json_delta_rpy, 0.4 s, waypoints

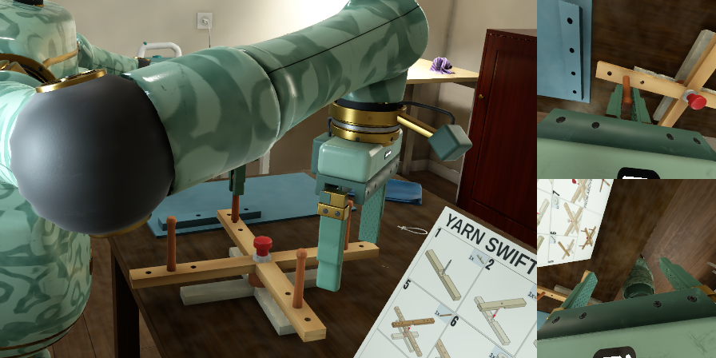R 419 -379 318, 0 -1 -100, -66 -75 1, 110. L 443 256 145, 1 0 -100, 15 -99 0, 15. Base. Camera 187 -877 585, 26 90 -34, 97 -26 5

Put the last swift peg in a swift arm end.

{"left": {"position": {"x": 1.6, "y": 0.0, "z": -4.0}, "rotation": {"roll": 0.0, "pitch": -0.1, "yaw": 0.0}, "grip": 0.08}, "base": {"forward": 0.0, "left": -0.1, "turn_left": 0.0}}
